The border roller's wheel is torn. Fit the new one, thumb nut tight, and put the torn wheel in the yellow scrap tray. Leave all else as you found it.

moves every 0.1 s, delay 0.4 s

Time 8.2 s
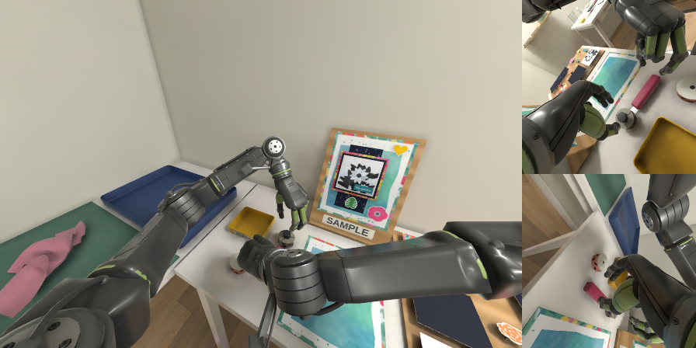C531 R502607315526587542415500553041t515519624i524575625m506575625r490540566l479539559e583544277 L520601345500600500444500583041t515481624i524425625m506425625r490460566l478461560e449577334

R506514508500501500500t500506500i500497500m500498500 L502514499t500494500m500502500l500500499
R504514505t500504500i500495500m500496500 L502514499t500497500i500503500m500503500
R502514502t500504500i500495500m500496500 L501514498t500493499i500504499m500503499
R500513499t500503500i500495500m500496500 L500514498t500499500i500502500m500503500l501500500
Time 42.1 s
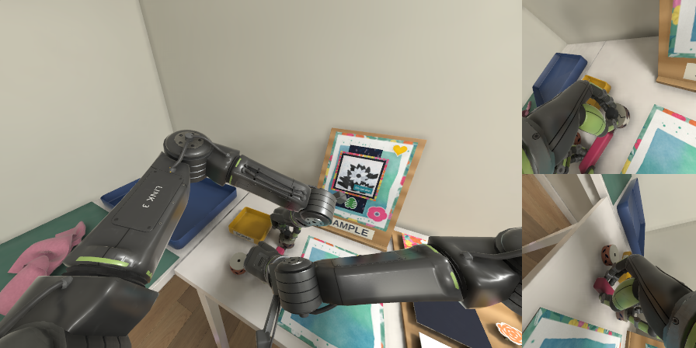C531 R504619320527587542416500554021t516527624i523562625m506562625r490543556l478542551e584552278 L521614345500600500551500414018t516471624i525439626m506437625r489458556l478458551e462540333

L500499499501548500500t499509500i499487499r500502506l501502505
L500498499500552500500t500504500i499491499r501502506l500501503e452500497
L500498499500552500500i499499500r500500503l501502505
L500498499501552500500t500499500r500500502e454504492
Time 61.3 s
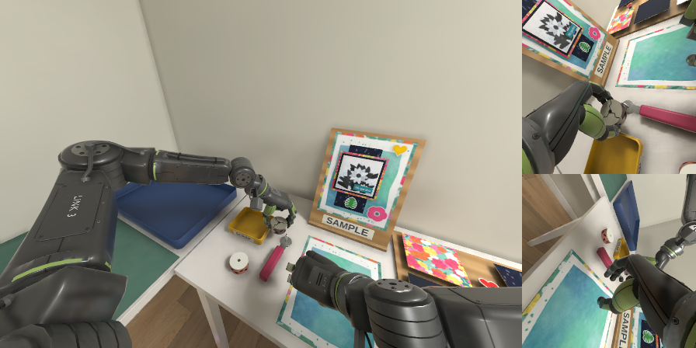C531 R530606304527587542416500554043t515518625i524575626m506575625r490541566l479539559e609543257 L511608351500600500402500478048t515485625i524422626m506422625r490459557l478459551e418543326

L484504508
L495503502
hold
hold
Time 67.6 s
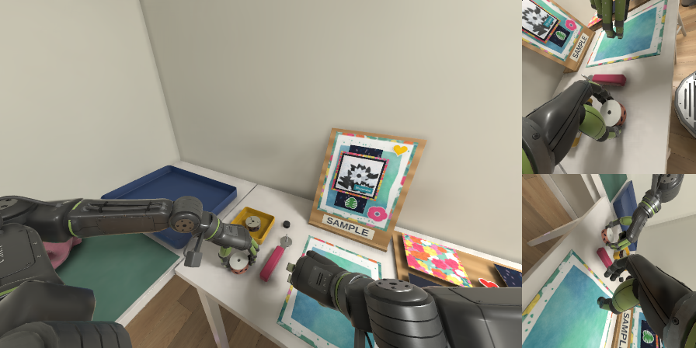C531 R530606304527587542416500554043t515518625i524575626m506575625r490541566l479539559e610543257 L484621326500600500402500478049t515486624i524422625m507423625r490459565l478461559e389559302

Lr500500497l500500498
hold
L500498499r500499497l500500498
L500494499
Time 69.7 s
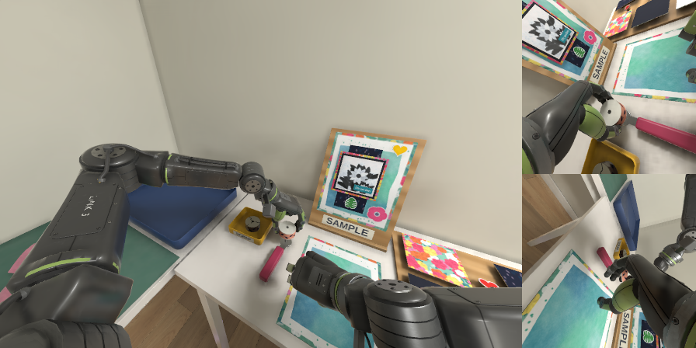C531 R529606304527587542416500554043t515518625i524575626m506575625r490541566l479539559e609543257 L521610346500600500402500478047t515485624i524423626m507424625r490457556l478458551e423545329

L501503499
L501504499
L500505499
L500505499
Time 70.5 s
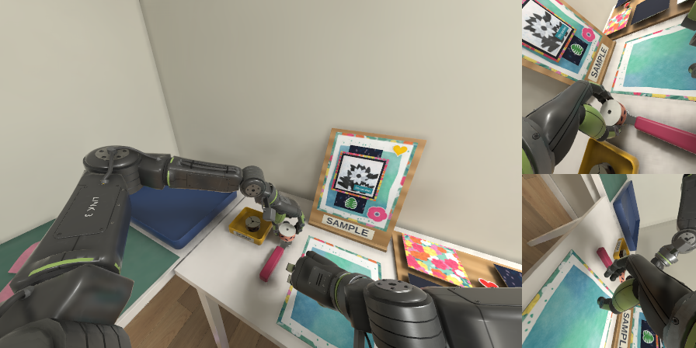C531 R530606304527587542416500554043t515518625i524575626m506575625r490541566l479539559e609543257 L521613346500600500402500478047t515485624i524423626m507424625r490457556l478458551e424547329

L501501498
hold
hold
L500499499
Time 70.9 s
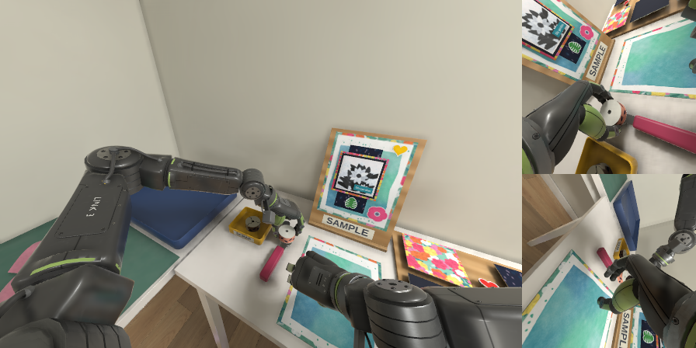C531 R530606304527587542416500554043t515518625i524575626m506575625r490541566l479539559e609543257 L521615347500600500402500478047t515486624i524423626m507424625r490457556l478458551e424547329

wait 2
L500501499
L500504499
L500507499
L501509499
L501508499
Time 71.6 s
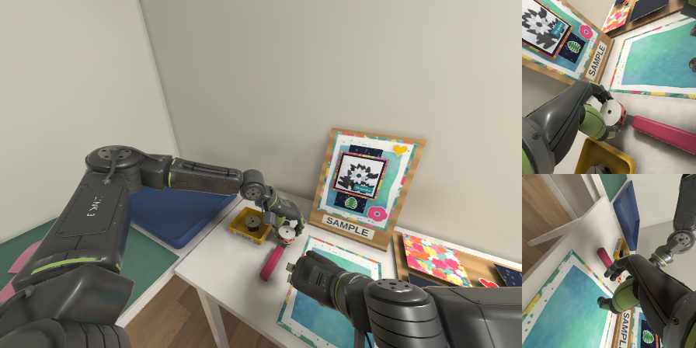C531 R530606304527587542416500554043t515518625i524575626m506575625r490541566l479539559e609543257 L521615346500600500402500478047t515486624i524423626m507424625r490457556l478458551e425547330

L500505499t501490499i499504499m499504499
L500503499t500497500i500501500m500501500
Lt500501500i500499500m500499500
Lt500503500i500497500m500497500
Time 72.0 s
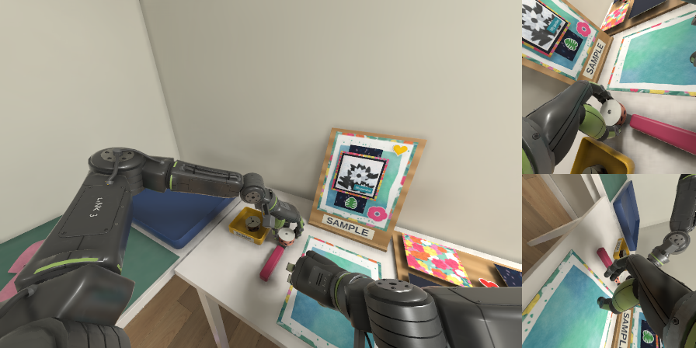C531 R530606304527587542416500554043t515518625i524575626m506575625r490541566l479539559e609543257 L521619346500600500402500478047t515486624i524423626m507424625r490457556l478458551e425548330

Lt500505500i500495500m500495500
Lt500507500i500493500m500491500r500500503l500501504
Lt500504500m500494500r500501504l500501503
Lt500501500r500502507l501502506
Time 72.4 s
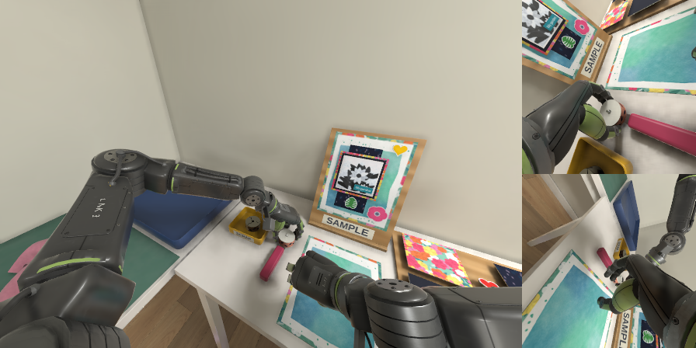C531 R530606304527587542416500554043t515518625i524575626m506575625r490541566l479539559e609543257 L521620347500600500402500478049t515487625i524422626m506423625r490457556l478458551e425549330

R499499499 L500498499r500501504l500501503
R494502501 L500494499r500499504l500500503
R486505505 L500488499r500500502l500500502
R473507510 L500482499500499500500r500500502
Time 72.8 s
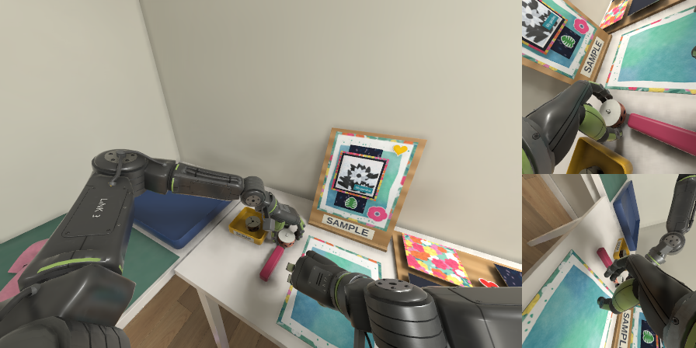C531 R530606304527587542416500554043t515518625i524575626m506575625r490541566l479539559e609543257 L521621346500600500402500478063t515493625i524415626m506415626r490458558l478459553e425549330

R464508515 L501479502500498500500t500494500i500505500m500506500r500501502l501501502
R459505516 L502481511500491500500t500499500i499500500m500501500r500501502
R459501516 L504486521500483500500t500494500i499502500m500503500r500501500l501500500e509488501
R466500513 L505492527500479500500i500505500m500505500r500500501l500500501
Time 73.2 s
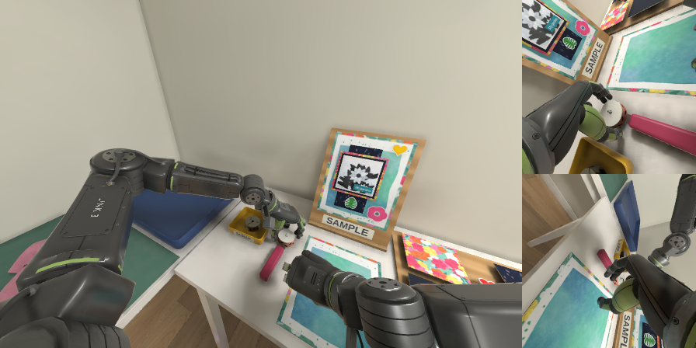C531 R526607306527587542416500554043t515518625i524575626m506575625r490541566l479539559e606544261 L521618347500600500402500478063t515492625i524414626m506415625r490458564l478460558e425548330

R474499510 L505497528500478500500i500509500
R486498505 L504503523500481500500t500496500i500504500m500505500
R496498501 L503507516500486500500t500496500i500504500m500503500
R500499499 L502507508t500499500l500500499
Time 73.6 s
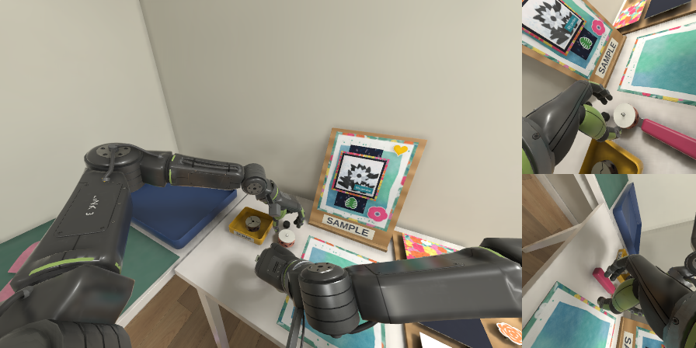C531 R510609313527587542416501554043t515518625i524575626m506575625r490541566l479539559e591547274 L522611352500600500406500465057t515489625i523416626m506417626r490460566l479461559e426544330

L501504501501498500500t500495499i500505499m500504499r500500498l501500498
R500499498500499500500 L500502499t500498500i500502500m500502500r500500499l501500499
Lt500499500i500499500m500499500
R501499499 Li500498500m500498500r500500501l500500501
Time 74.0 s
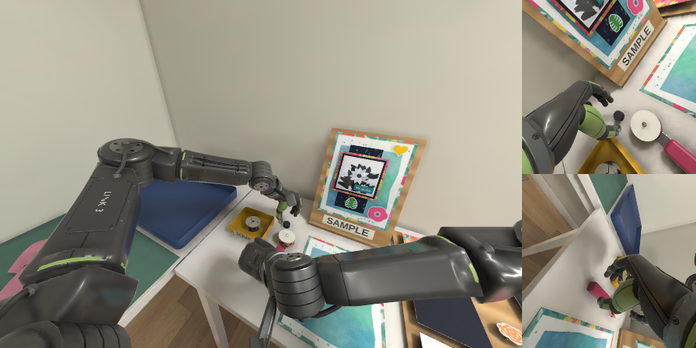C531 R502609316527587542416500554043t515518625i524575626m506575625r490541566l479539559e584547277 L523612362500600500420500440045t515483625i523423626m506424626r490459566l478461560e431543331

Lm500499500
hold
hold
L500501498
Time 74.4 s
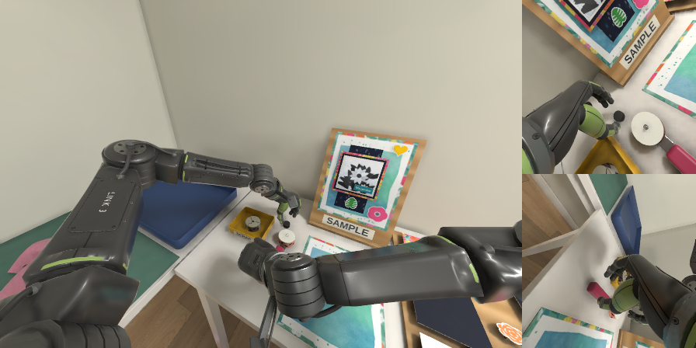C531 R502609316527587542415500553043t515518625i524575626m506575625r490541566l479539559e584547277 L523614363500600500421500439039t515481624i523426625m506426625r490459565l479461559e432544331

L500503498
L500507498
L500510499t500495500i500504500m500505500
L501511499
L501511499i500504500
L500508499t500497500i500501500e503501501
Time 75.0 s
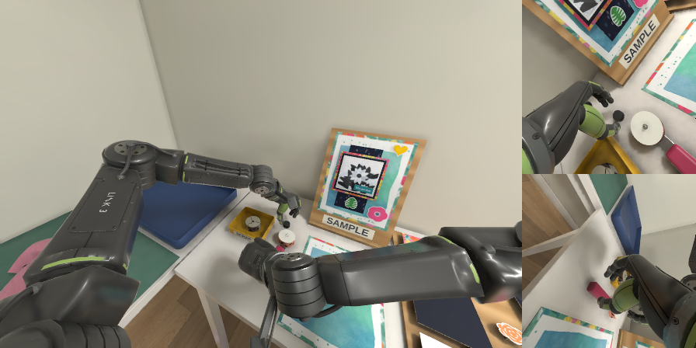C531 R502610316527587542415500553043t515518625i524575626m506575625r490541566l479539559e584547277 L523615363500600500421500439041t515481624i523425625m506425625r490459566l479461560e432545332

L500505498t500492499i500503500m500504499r500500498l500499498
Lt500498500i500501500m500502500r500501500l500500499
Lt500502500m500499500l500500501
Lr500500501l500500501
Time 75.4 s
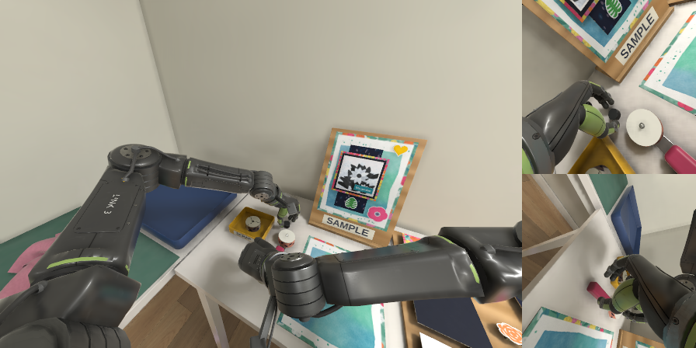C531 R502610316527587542415500553043t515518625i524575626m506575625r490541566l479539559e584547277 L523620363500600500421500439033t515477624i523428625m506430625r490459566l479461560e433547332

Lt500496500i500504500m500505500
Lt500496500m500505500
Lt500495500i500504500m500505500
Lt500496500i500505500m500505500
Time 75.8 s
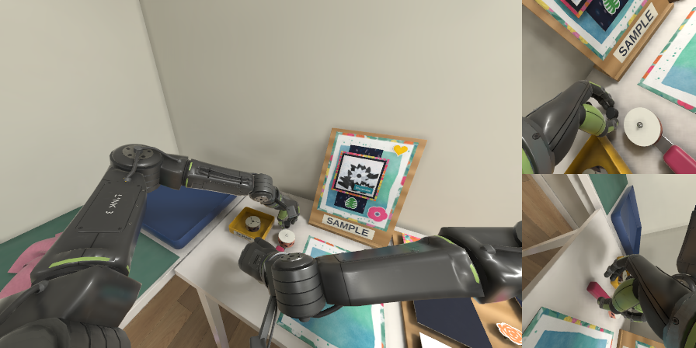C531 R502610316527587542415500553043t515518625i524575626m506575625r490541566l479539559e584547277 L523622363500600500421500439028t515473624i523430625m506432625r490460566l479461559e433547332

Lt500501500m499500500
Li500505500m500499500
Lt500496499i500501500m500503499
Lt501489497i500502499m500506498r500500498l501500499
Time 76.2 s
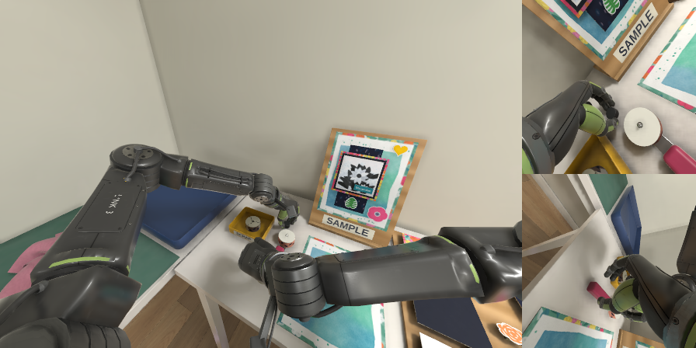C531 R502610316527587542415500553043t515518625i524575626m506575625r490541566l479539559e584547277 L523622363500600500421500439022t515472624i523434625m506435625r490460566l478461559e433547332

Lr500500497l501500497
Lt501489498i499503499
Lt500490498i499504499m500505498r500500497l501500497
Li499505499m500506498r500500497
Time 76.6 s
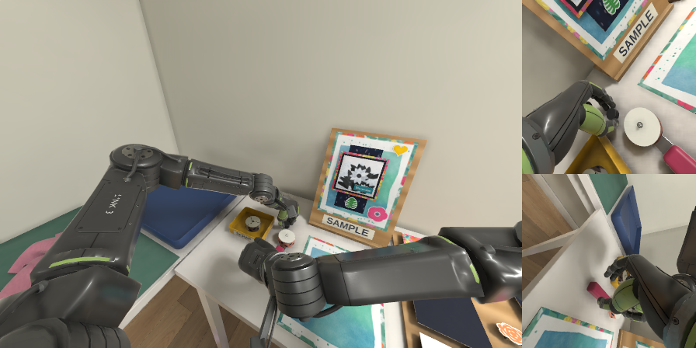C531 R502610316527587542415500553043t515518625i524575626m506575625r490541566l479539559e584547277 L523622363500600500421500439022t515473625i524438626m506435626r490460566l478461559e433547332

Lt500490497r500500497l500500498
Lt500489497r500500497l500500498
Li499505498l500500498
L500496499r500499497l500499498
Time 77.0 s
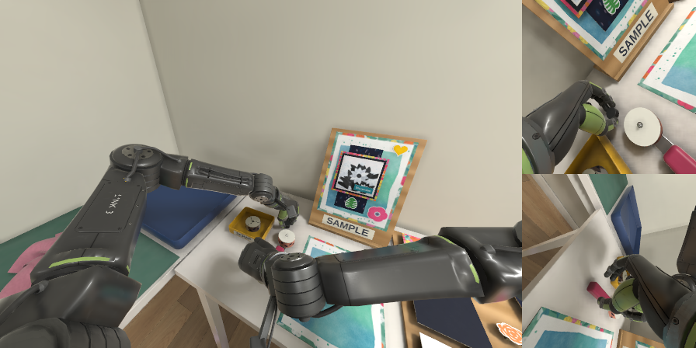C531 R502610316527587542415500553043t515518625i524575626m506575625r490541566l479539559e584547277 L523622363500600500421500439019t516470624i524436625m506436625r490460563l479461557e433547332

L500491499l500499498
L501484498500499500500
L501478497500498500500r499499499l500499499
L500475495500490500500
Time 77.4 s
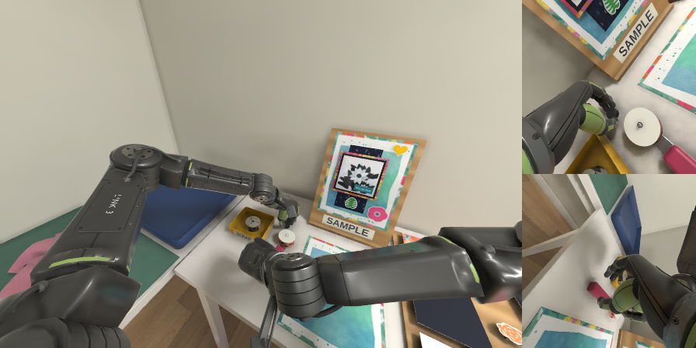C531 R502610316527587542415500553043t515518625i524575626m506575625r490541566l479539559e584547277 L523622363500600500421500439018t516470624i524437626m506436625r491460560l479461554e433547332

L499476490500479500500
L499482486500469501500r500499499l500499499e513485500
L500491484499462501500t501488497m500507498e524485502
L500497482499458500500t501486496i499506498m500508497r500498499e532488503
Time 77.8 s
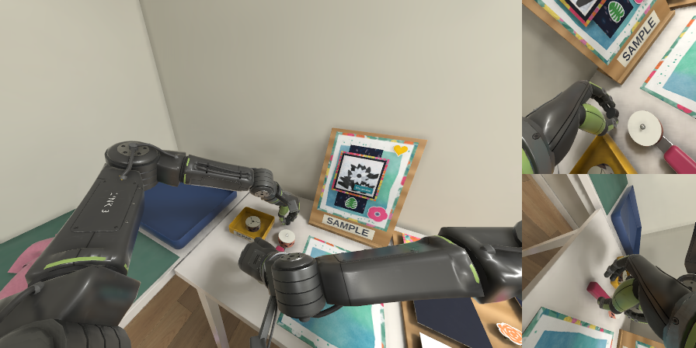C531 R502610316527587542415500553043t515518625i524575626m506575625r490541566l479539559e584547277 L523616362500600500422500437018t515470624i523437625m506436625r490459557l479459552e432545332

L499499481500457500500
L499499482500457500500
L499500481499457501500e543496501
L499501483499461501500e538499500
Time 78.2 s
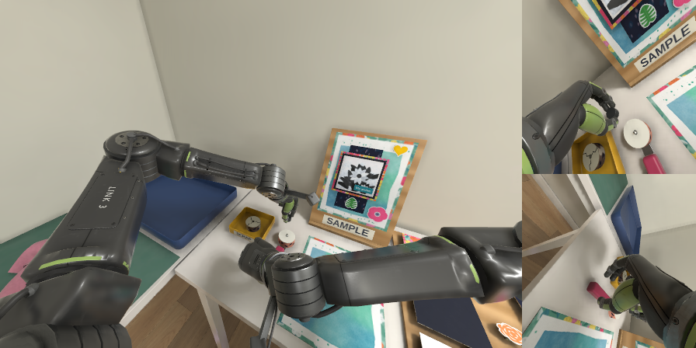C531 R502610316527587542415500553043t515518625i524575626m506575625r490541566l479539559e584547277 L523608358500600500455500410018t516470624i523437625m506436625r490458556l478458551e437539332

L500501485499466501500e532502499
L500502489499476501500
L500503493500488500500
L500504496500495500500
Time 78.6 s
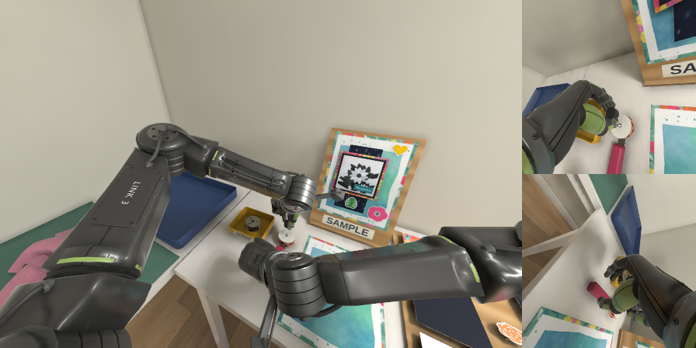C531 R502609316527587542415500553043t515518625i524575626m506575625r490541566l479539559e584547277 L522608350500600500519500402018t516470624i523437625m506437625r490457556l478458551e453536333

L500503499
hold
L500500499
hold
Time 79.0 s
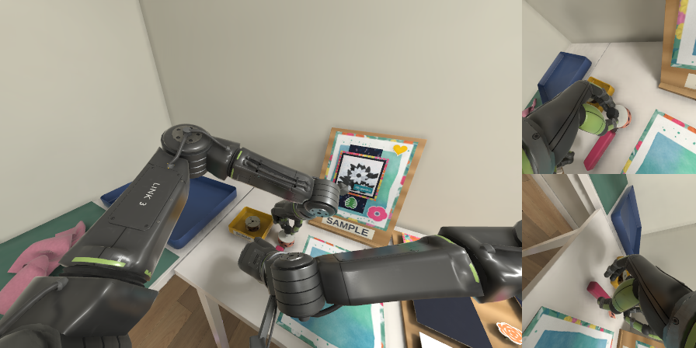C531 R502609316527587542415500553043t515518625i524575626m506575625r490541566l479539559e583547277 L521609346500600500553500415018t516470624i523437625m506437625r490457556l478458551e463537332

hold
hold
R501501502 L499499500
R503503505 L498500500
